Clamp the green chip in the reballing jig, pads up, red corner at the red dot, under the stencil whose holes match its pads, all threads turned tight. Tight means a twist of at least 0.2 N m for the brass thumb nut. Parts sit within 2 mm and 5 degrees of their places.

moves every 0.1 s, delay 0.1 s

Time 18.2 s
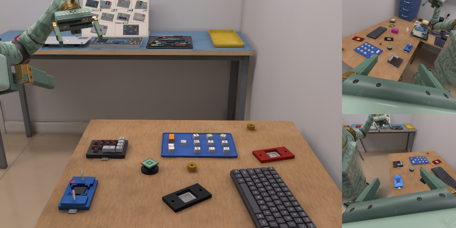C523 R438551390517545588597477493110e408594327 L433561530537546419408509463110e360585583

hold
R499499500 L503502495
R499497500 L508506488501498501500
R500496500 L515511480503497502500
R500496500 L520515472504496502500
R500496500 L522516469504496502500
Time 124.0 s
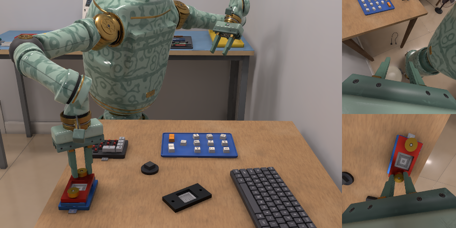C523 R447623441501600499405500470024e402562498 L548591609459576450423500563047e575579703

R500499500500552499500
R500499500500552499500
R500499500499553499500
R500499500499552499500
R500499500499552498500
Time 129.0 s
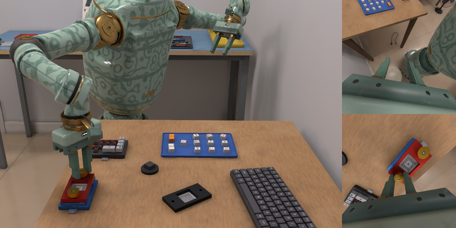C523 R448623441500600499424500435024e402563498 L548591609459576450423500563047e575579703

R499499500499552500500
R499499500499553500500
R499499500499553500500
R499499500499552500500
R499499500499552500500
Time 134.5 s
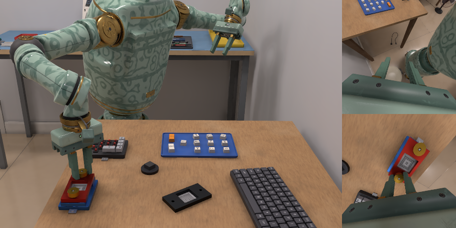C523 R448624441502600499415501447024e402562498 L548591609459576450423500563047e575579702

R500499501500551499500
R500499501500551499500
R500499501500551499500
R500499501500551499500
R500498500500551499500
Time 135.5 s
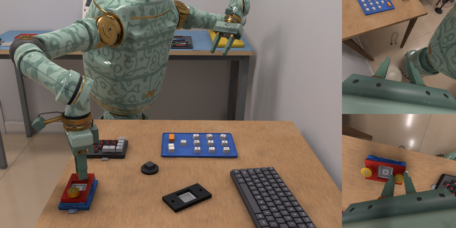C523 R447624441499600499478501598024e402563498 L548591609459576450423500563047e575579703

R501498500499544499500
R500498500499538499500
R500498500499530499500
R500498500499522500500
R500498500499515500500
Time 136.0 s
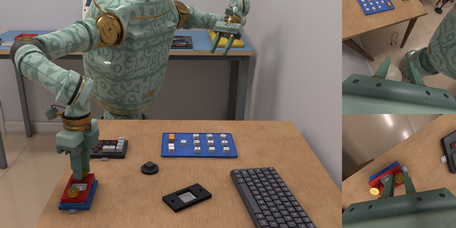C523 R447624441499600499541501591024e403564498 L548591609459576450423500563047e575579703

R500498500499508500500
hold
hold
R500498500500501500520
hold
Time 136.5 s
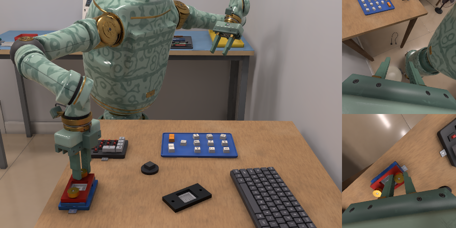C523 R447623441499600499547501588044e403564498 L548591609459576450423500563047e575579703

hold
hold
R500498500
R500491500500499500500
R500483499500496500500
R499479494500490500500
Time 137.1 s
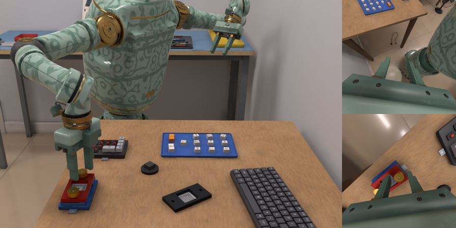C523 R448620441499600499545501589044e403564498 L548591609459576450423500563047e575579703

R499480488500484500500
R498486477500477500500
R498492468500471500500
R500500466501468500500
R500507468501468501500e542498488
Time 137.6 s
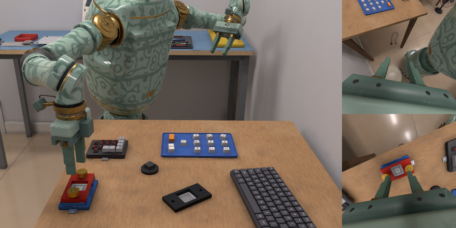C523 R447613429501600499508501600044e417572493 L548591609459576450423501563047e575579702

R499515478500473501500e529495492
R498519488499480501500e514499497
R498519494499489500500e505503500
R500515498499495500500e500503500
R500509500
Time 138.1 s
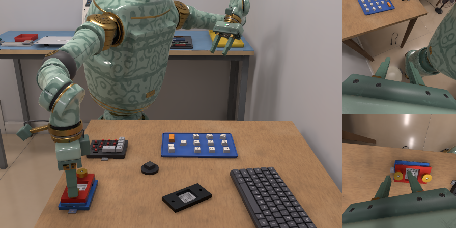C523 R447623421501600500470500595044e426572491 L548591609459576450423500563047e575579703

hold
hold
hold
R499499500500500500472
hold
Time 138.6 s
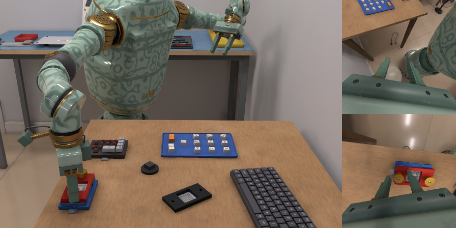C523 R447623421500600500470501595043e425572491 L548591609459576450423500563047e575579702

hold
R500500501
R500500501500503500500
R500500501500515500500
R500500501500528499500
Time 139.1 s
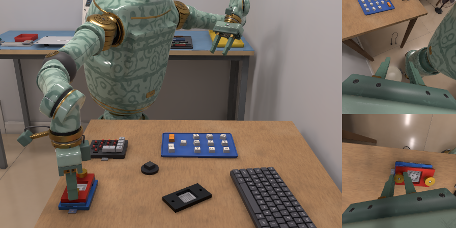C523 R447623421500600500478501598024e425572491 L548591609459576450423500563047e575579702

R500500501499529499500
R500500500500523500500
R499499500500513500500
hold
R499499500500501500500
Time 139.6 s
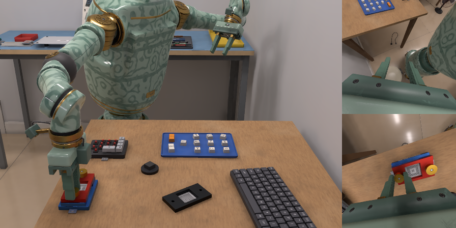C523 R447623421501600499511500599025e425572491 L548591609459576450423500563047e575579702

hold
hold
R500499500500502500500
R500499500500508500500
R500499500499514500500
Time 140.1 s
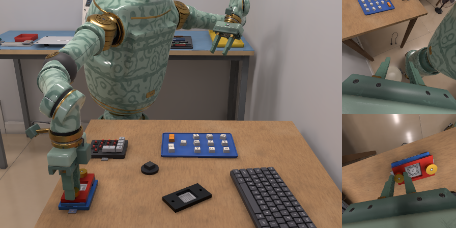C523 R447623421501600500516500599025e426572491 L548591609459576450423501563047e575579702

R499499500499518500500
R499499500500518500500
R500500500500514500500
R500500500499510500500
R500500500499506500500
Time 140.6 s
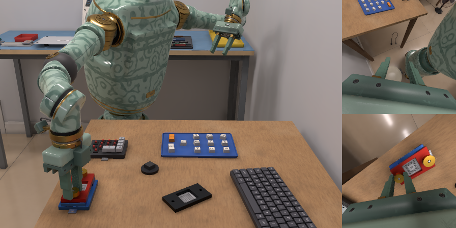C523 R447623421500600499542500591025e425573491 L548591609459576450423500563047e575579702

hold
hold
R500499500500501500519
hold
hold
